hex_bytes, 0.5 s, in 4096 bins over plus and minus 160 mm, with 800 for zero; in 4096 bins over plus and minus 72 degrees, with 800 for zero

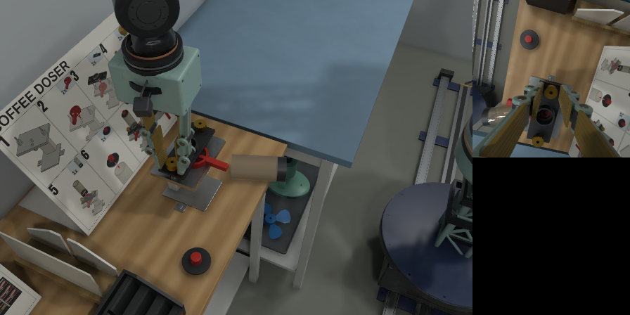R -125 653 546, 0 100 0, -95 0 31, 34. Camera 1629, 0 77 64, 100 0 0

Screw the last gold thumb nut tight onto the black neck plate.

7FF80080080080431ECE8
